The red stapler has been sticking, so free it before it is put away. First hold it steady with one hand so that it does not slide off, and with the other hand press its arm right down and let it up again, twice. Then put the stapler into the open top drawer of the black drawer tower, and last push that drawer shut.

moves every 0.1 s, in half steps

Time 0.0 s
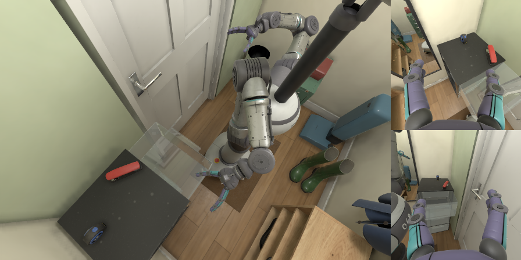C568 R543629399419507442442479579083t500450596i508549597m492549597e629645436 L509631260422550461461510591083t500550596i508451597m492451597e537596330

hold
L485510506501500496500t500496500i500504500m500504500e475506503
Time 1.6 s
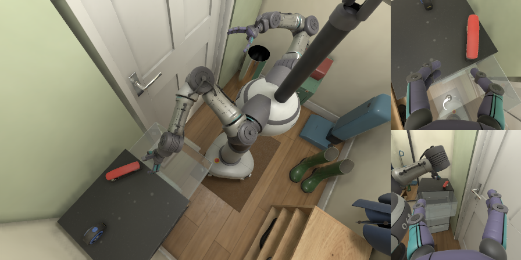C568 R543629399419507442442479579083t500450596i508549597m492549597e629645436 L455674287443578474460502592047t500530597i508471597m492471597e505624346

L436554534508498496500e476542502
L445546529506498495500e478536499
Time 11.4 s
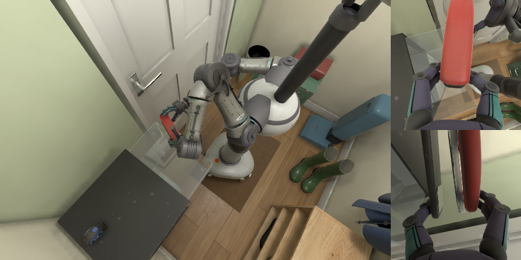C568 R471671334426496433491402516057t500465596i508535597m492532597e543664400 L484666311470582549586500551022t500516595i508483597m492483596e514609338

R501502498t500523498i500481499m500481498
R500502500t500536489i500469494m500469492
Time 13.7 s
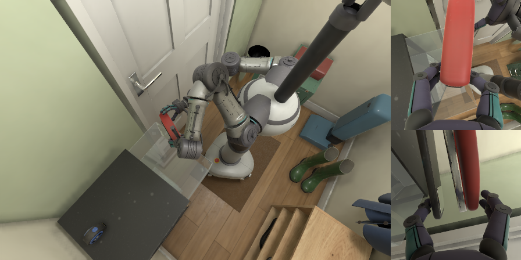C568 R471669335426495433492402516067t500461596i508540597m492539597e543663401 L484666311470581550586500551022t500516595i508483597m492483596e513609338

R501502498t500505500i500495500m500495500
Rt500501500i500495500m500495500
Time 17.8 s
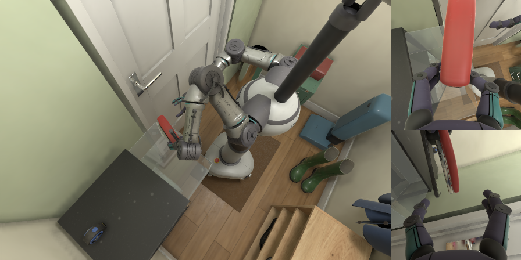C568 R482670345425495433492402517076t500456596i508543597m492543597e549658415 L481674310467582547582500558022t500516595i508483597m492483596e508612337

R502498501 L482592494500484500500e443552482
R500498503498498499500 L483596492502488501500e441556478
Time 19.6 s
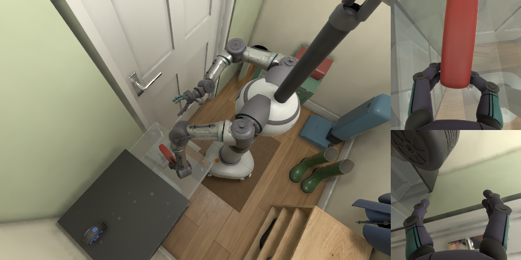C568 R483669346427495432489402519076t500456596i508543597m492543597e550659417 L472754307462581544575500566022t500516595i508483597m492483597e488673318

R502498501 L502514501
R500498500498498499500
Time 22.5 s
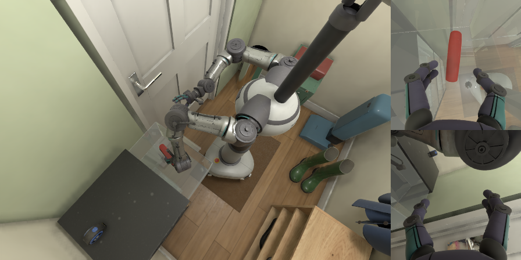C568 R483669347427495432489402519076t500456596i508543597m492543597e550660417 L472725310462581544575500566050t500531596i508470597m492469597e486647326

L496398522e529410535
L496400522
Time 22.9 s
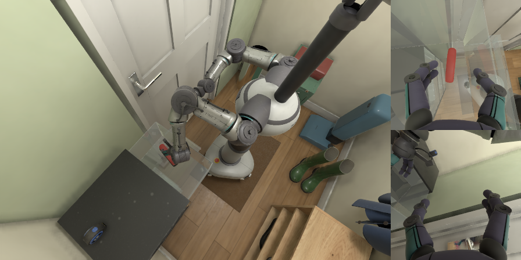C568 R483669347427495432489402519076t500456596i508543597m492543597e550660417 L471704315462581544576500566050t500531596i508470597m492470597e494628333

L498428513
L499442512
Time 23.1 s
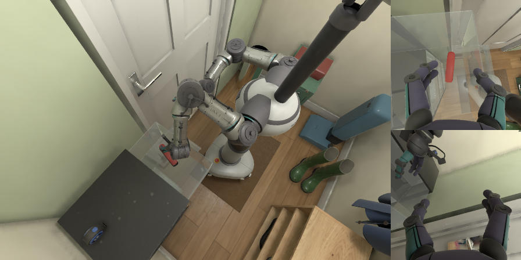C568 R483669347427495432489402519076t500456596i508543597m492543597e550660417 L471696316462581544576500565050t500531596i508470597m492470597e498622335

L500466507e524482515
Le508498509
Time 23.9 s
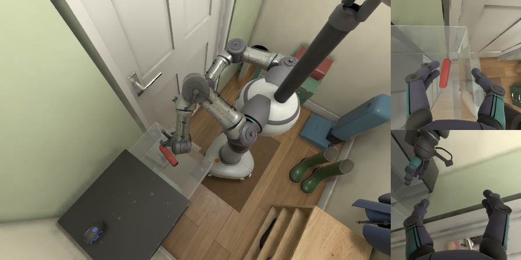C568 R483669347427495432489402519076t500456596i508543597m492543597e550660417 L470694323457576548569494572043t500528596i508473597m492473597e501620337

L505518544525476504500t500495500i500505500m500505500
L507520543526476502500t500495500i500505500m500505500
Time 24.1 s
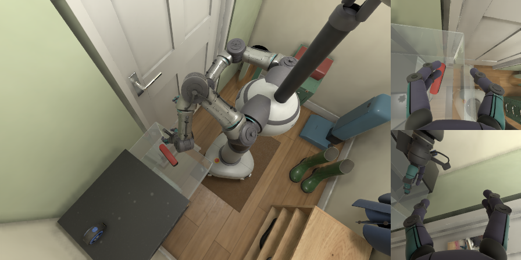C568 R483669347427495432489402519076t500456596i508543597m492543597e550660417 L471695326453572550564489576041t500526596i508474597m492475597e501621338

L510520540526476502500t500495500i500505500m500505500
L511520538526476502500t500495500i500505500m500505500
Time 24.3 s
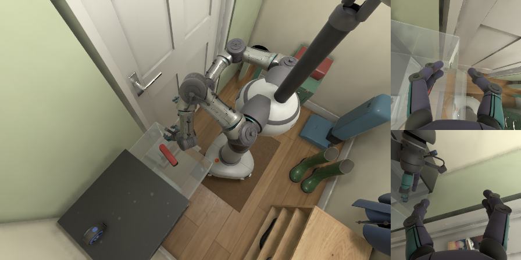C568 R483669347427495432489402519076t500456596i508543597m492543597e550660417 L471697331447567552557482580035t500523596i508477597m492477597e500622338

L513520535523476503500t500495500i500505500m500505500
L516522532523474503500t500495500i500506500m500505500
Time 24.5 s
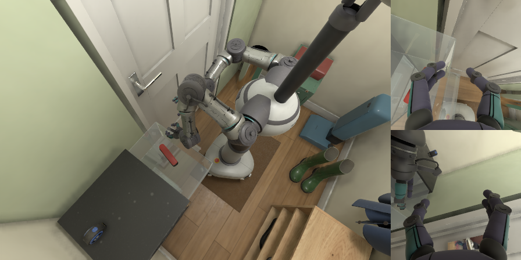C568 R483669347427495432489402519076t500456596i508543597m492543597e550660417 L473700336441561553548473584028t500520596i508481597m492481597e499624338

L520522530526474502500t500495500i500506500m500505500
L523522525526476502500t500495500i500506500m500505500
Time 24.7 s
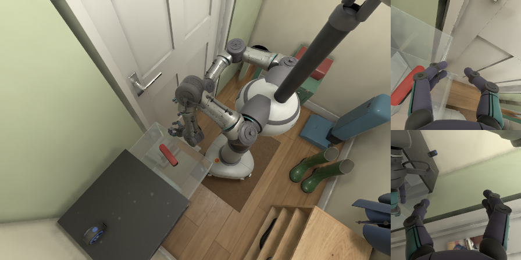C568 R483669347427495432489402519076t500456596i508543597m492543597e550660417 L475702339435555553540466585022t500517596i508484597m492483597e497628338

L523522520522480501500t500495500i500506500m500505500e469536474
L524522518520482500500t500495500i500506500m500506500e448534413
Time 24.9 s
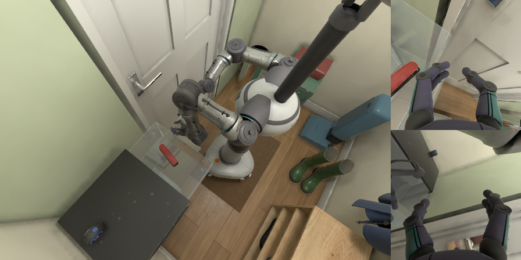C568 R483669347427495432489402519076t500456596i508543597m492543597e550660417 L477705341431550552533459585016t500514596i508487597m492486597e494632336

L524520518520482500500t500495500i500506500m500506500e440550361
L525520517523480503500t500495500i500506500m500506500e454582372
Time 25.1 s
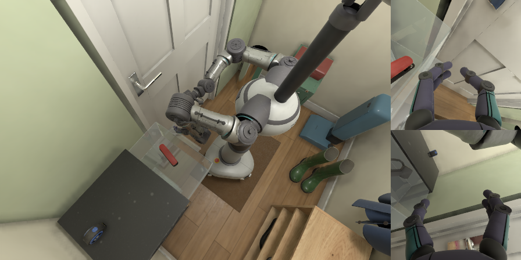C568 R483669347427495432489402519076t500456596i508543597m492543597e550660417 L480707343427547550527453584010t500511596i508490597m492489597e487637322

L528520516526476502500t500495500i500506500m500506500e476598426
L532522514524476501500t500495500i500506500m500506500e490596477
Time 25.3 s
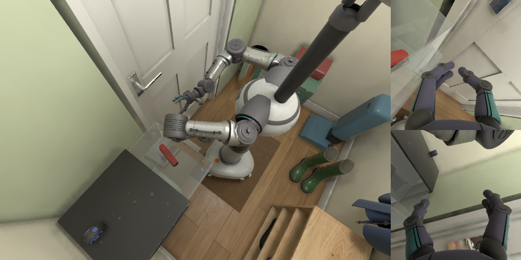C568 R483669347427495432489402519076t500456596i508543597m492543597e550660417 L482709345422541548520445581004t500508596i508494597m492493597e484647313

L535524514524476501500t500495500i500505500m500506500e500592500
L533524513524478501500t500497499i500503499m500503499e508588503
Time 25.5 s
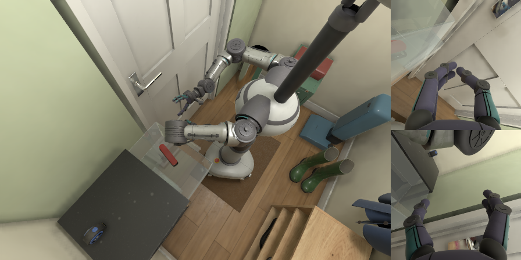C568 R483669347427495432489402519076t500456596i508543597m492543597e550660417 L485711346419538545515440579000t500506596i508496597m492495597e484657313

L531520509522480501500t500487493i500511494m500511494e512580494
L528520509518484499500t500477482i500520486m500519487e517578470
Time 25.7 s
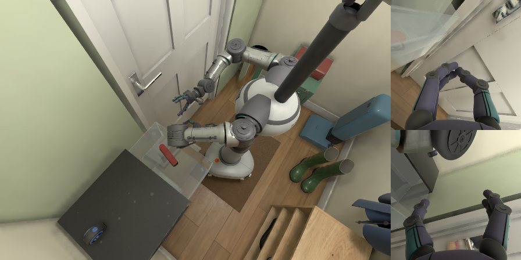C568 R483669347427495432489402519076t500456596i508543597m492543597e550660417 L489714347415533540508432573000t500503595i508498597m492498596e485666313

L521514506513488500500t500473475i500524482m500523483e518566456
Lt500482485i500516489m500516490e513536470
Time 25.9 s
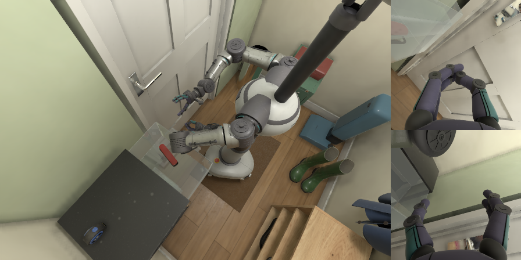C568 R483669347427495432489402519076t500456596i508543597m492543597e550660417 L491715348413532538505429570000t500496591i508505593m492504593e488673308

Lt500497499i500503500m500503500
Lt500510509i500493506m500493506
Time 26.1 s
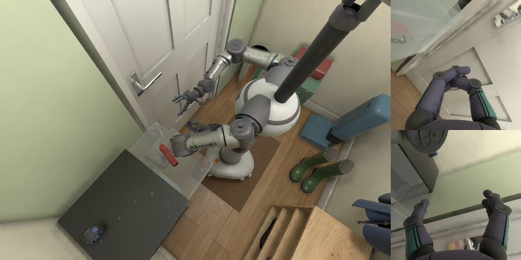C568 R483669347427495432489402519076t500456596i508543597m492543597e550660417 L492716348412531537504428570000t500486583i508513587m492512588e488675307

Lt500515512i500488507m500489507
Lt500516512i500488505m500489505
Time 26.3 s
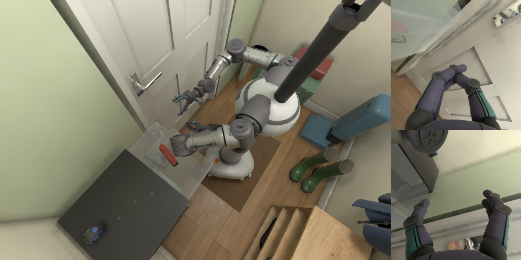C568 R483669347427495432489402519076t500456596i508543597m492543597e550660417 L492716348412531537504428570000t500488586i508508592m492507593e488675307

hold
hold
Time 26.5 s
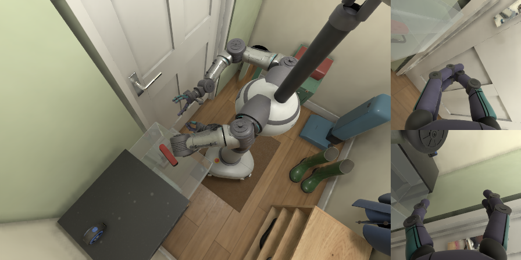C568 R483669347427495432489402519076t500456596i508543597m492543597e550660417 L492716348412531537504428569000t500493591i508504594m492504594e488675307

Lm500494502
hold
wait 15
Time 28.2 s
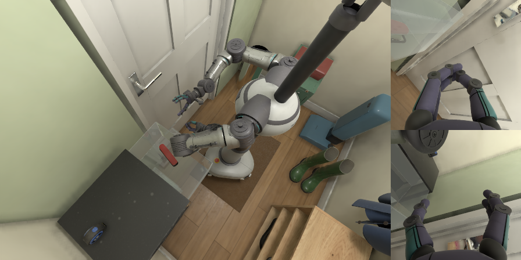C568 R483669347427495432489402519076t500456596i508543597m492543597e550660417 L492716348413531537504428569000t500494592i508503594m492503594e488675307

hold
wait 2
L488500483502496501500e502498471
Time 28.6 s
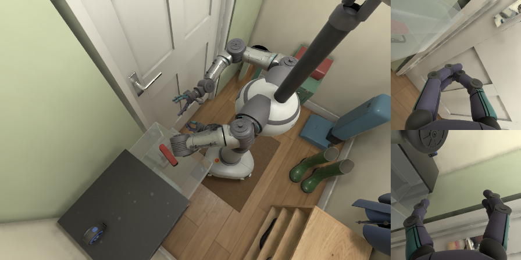C568 R483669347427495432489402519076t500456596i508543597m492543597e550660417 L491716347412531537504428569000t500494592i508503594m492503594e488675307

L474500465500494503500e505494444
L465500453502492504500t500509504e509490429
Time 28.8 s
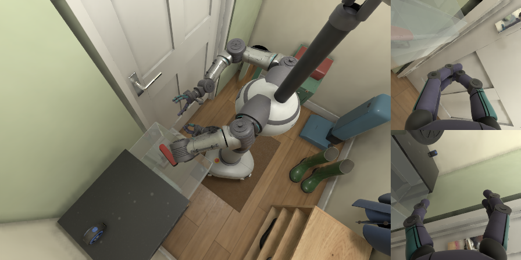C568 R483669347427495432489402519076t500456596i508543597m492543597e550660417 L488716343411530535503428569000t500494592i508503594m492503594e489674301

L463500452502492504500e514488425
L463500452500492503500e518484430
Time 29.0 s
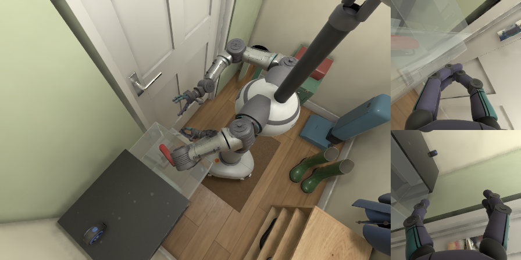C568 R483669347427495432489402519076t500456596i508543597m492543597e550660417 L484716338410528532502427569000t500494592i508504594m492503594e490673293

L463498452500492503500i500494503e517480445
L462500451502492504500m500494503e515478454
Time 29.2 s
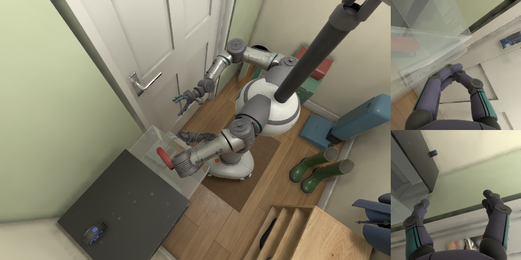C568 R483669347427495432489402519076t500456596i508543597m492543597e550660417 L480716333408527529501427569000t500494592i508503594m492503594e492671287

L462500451502492504500e514476458
L463500452499492504500e517478458
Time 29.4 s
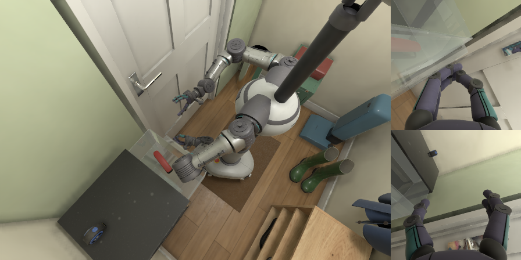C568 R483669347427495432489402519076t500456596i508543597m492543597e550660417 L477716328407526528500427568000t500494592i508503594m492503594e493668282

L463500452499492504500
L465500451502492504500t500509504
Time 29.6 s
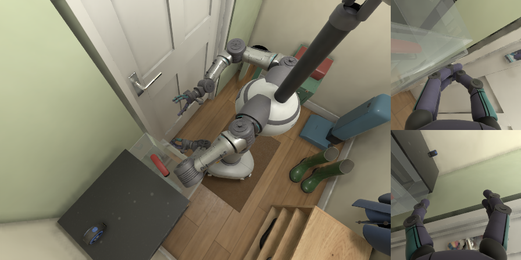C568 R483669347427495432489402519076t500456596i508543597m492543597e550660417 L473716323406524525499427569000t500494592i508503594m492503594e495666278

L463500452502492504500
L463500452500492503500
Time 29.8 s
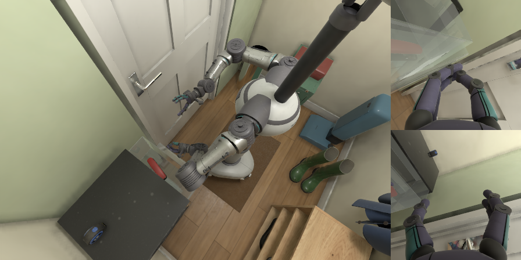C568 R483669347427495432489402519076t500456596i508543597m492543597e550660417 L468716317405523521498427568000t500495592i508504594m492503594e497664274

L462500451500490503500
L462500451502490504500
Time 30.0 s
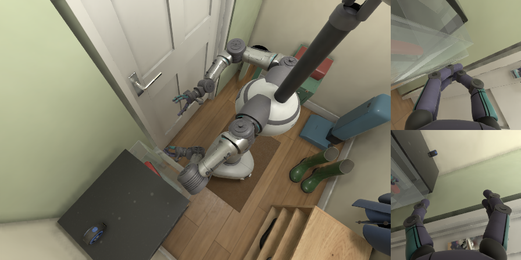C568 R483669347427495432489402519076t500456596i508543597m492543597e550660417 L464716311404521518496426568000t500495592i508504594m492503594e499662272

L463498452502492504500
L463498452500492503500
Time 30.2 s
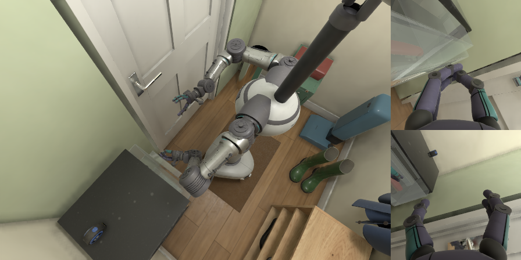C568 R483669347427495432489402519076t500456596i508543597m492543597e550660417 L460716306403520515495426567000t500495592i508504594m492503594e501661270

L465500453500492503500
L471500463500494503500
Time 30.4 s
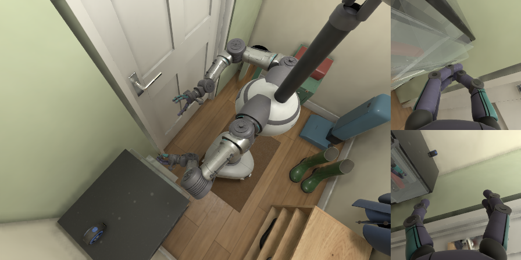C568 R483669347427495432489402519076t500456596i508543597m492543597e550660417 L456716301403519513494426567000t500495592i508504594m492503594e502660268

L477500470500494503500
L488500483t500509504
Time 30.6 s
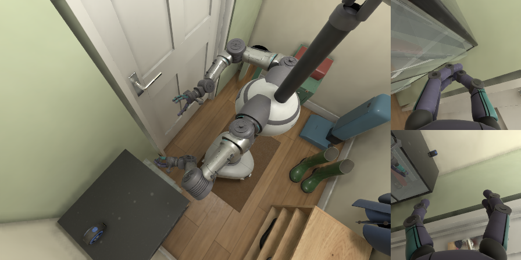C568 R483669347427495432489402519076t500456596i508543597m492543597e550660417 L454716299402518511494425566000t500495592i508504594m492503594e503660267

L496500495
Lm500494503
hold
Lt500508504i500494503
hold
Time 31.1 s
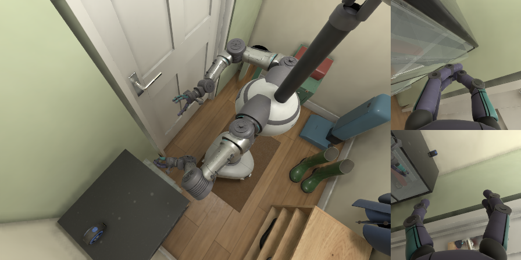C568 R483669347427495432489402519076t500456596i508543597m492543597e550660417 L454716298402518511493425566000t500495592i508504594m492503595e503660267

L498498496
L496498495i500494503
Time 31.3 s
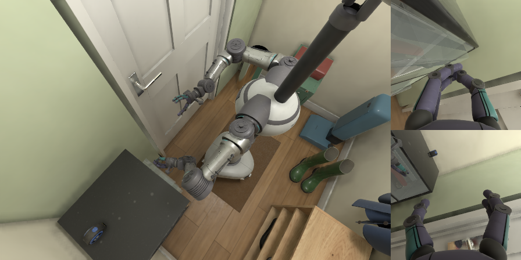C568 R483669347427495432489402519076t500456596i508543597m492543597e550660417 L454716298402518511493426566000t500495592i508504594m492503595e503660267

Lt500509504
L498500499i500493503
hold
